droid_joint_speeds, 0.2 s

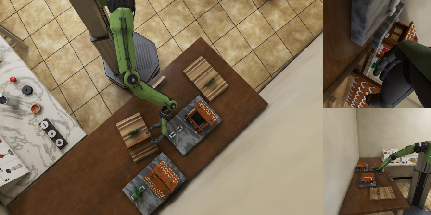R joints -23 60 60 -84 37, 62 -757 60, -93 -28 -23, 31 -94 -13, 36, tips 15 21 124, 21 72 125, 4 72 125, -12 73 122. Torso joints 779. Base. Camera 115 -810 1397, 3 15 -99, 98 -21 0

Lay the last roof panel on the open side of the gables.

[0.00, 0.00, 0.00, 0.00, 0.00, 0.79, 0.007, 0.070, -0.005, 0.005, -0.040, -0.005, -0.003, -0.038, -0.007, 0.000, 0.000, 0.000, 0.000, 0.000, 0.000, 0.00]
